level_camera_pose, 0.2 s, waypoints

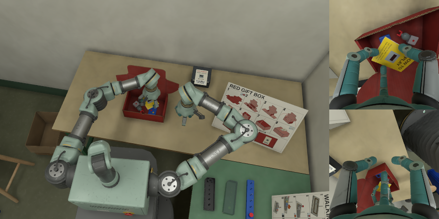R 108 1169 592, 0 100 0, -94 0 -35, 40, tips 0 -28 147, 24 14 147, -25 14 147. L -66 1264 735, -1 100 -1, -100 -1 -2, 56, tips 0 45 146, 19 -11 145, -35 -22 146. Base. Camera 2163, 0 88 48, 100 0 0
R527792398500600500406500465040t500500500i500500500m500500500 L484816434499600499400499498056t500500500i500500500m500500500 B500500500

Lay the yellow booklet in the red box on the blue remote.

L487822435500600500400500497041t500493499i494503497m509507498
